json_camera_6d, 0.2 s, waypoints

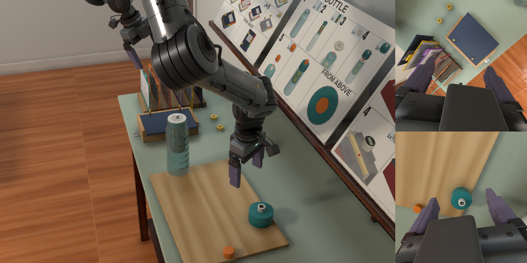R 131 109 1240, 3 79 61, 66 -47 59, 90. L -160 -249 1531, 36 76 54, -63 63 -46, 94. Base. Camera 920, 0 -84 -55
{"right": {"position": [0.131, 0.109, 1.240], "rotation": [-0.753, -0.383, 0.535, 0.657, -0.472, 0.588], "gripper": 0.090}, "left": {"position": [-0.160, -0.249, 1.531], "rotation": [0.685, 0.178, -0.706, -0.633, 0.625, -0.456], "gripper": 0.094}, "base": [0.000, 0.000, 0.000]}

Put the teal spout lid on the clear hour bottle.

{"right": {"position": [0.162, 0.148, 1.229], "rotation": [-0.875, -0.266, 0.404, 0.483, -0.507, 0.713], "gripper": 0.090}, "left": {"position": [-0.160, -0.249, 1.531], "rotation": [0.686, 0.179, -0.706, -0.633, 0.625, -0.457], "gripper": 0.094}, "base": [0.000, 0.000, 0.000]}
